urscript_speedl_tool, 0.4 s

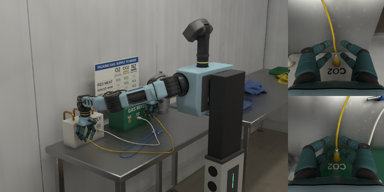R 50 761 2357, -1 100 1, -61 0 -79, 22, tips 18 -20 131, 19 19 131, -19 19 131, -19 -20 131. L -335 763 1944, -1 100 1, -67 0 -74, 22, tips 19 19 131, 19 -19 131, -19 -19 131, -19 19 131. Base. Camera 829, 0 26 97, 100 1 0

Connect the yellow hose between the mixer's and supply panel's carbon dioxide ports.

speedl(in_tool([0.005, -0.001, -0.039, 0.00, -0.01, 0.00]), a=5) # right
rq_move(197) # right
set_thumb([0.000, -0.007, 0.000]) # right
set_index([0.000, 0.008, 0.000]) # right
set_middle([0.000, 0.007, 0.000]) # right
set_ring([0.000, -0.007, 0.000]) # right
speedl(in_tool([0.008, 0.000, -0.038, 0.00, -0.01, 0.00]), a=5) # left
rq_move(197) # left
set_thumb([0.000, 0.008, -0.002]) # left
set_index([0.000, -0.008, 0.000]) # left
set_middle([0.000, -0.008, 0.000]) # left
set_ring([0.000, 0.008, 0.000]) # left
set_base([0.000, 0.000, 0.000])
